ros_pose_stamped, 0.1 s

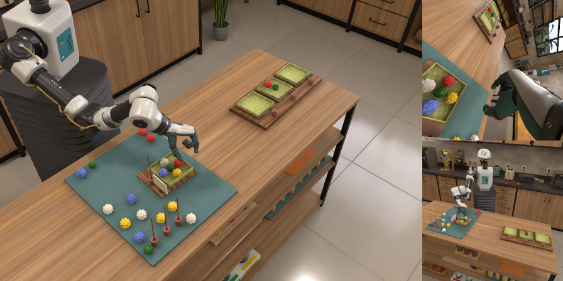R 690 -235 143, 36 -21 -91, 51 86 0, 28, tips 15 17 124, 15 76 126, 6 44 74, -10 40 66, -22 39 59. Base. Camera 1079 -1041 1095, -25 66 -71, 93 35 0
pose: {position: {x: 0.6901, y: -0.2348, z: 0.1431}, orientation: {x: 0.261, y: 0.941, z: -0.055, w: 0.207}}
gripper: {position: 0.0280}
thumb: {thumb_x: 0.0150, thumb_y: 0.0170, thumb_z: 0.1239}
index: {index_x: 0.0152, index_y: 0.0763, index_z: 0.1255}
middle: {middle_x: 0.0061, middle_y: 0.0437, middle_z: 0.0740}
ring: {ring_x: -0.0100, ring_y: 0.0399, ring_z: 0.0660}
little: {little_x: -0.0216, little_y: 0.0391, little_z: 0.0592}
base: {forward: 0.0000, left: 0.0000, turn_left: 0.000}

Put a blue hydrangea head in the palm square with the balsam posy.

pose: {position: {x: 0.6906, y: -0.2348, z: 0.1428}, orientation: {x: 0.261, y: 0.941, z: -0.056, w: 0.207}}
gripper: {position: 0.0283}
thumb: {thumb_x: 0.0151, thumb_y: 0.0170, thumb_z: 0.1239}
index: {index_x: 0.0153, index_y: 0.0766, index_z: 0.1255}
middle: {middle_x: 0.0060, middle_y: 0.0437, middle_z: 0.0742}
ring: {ring_x: -0.0101, ring_y: 0.0400, ring_z: 0.0658}
little: {little_x: -0.0211, little_y: 0.0392, little_z: 0.0589}
base: {forward: -0.0076, left: -0.0346, turn_left: 0.000}
